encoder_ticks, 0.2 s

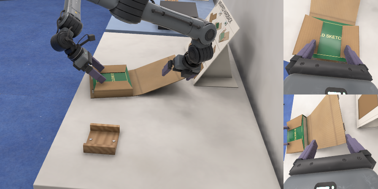R joints 69 32 -94 40 -62 42 -152, 586 -256 938, -3 67 -74, 94 -22 -24, 94. L joints 54 5 -115 104 -29 -86 -45, 324 -90 902, 69 -17 -70, -23 -97 0, 94. Torso joints 547. Base. Camera -35 -1338 1577, 34 79 -51, 92 -38 4
2837,2417,977,2501,1344,2530,324,94,2658,2110,745,3231,1718,1070,1531,94,547,0,0,2048

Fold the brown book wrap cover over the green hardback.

2850,2431,975,2508,1313,2597,338,94,2659,2109,741,3223,1720,1077,1534,94,546,0,0,2048
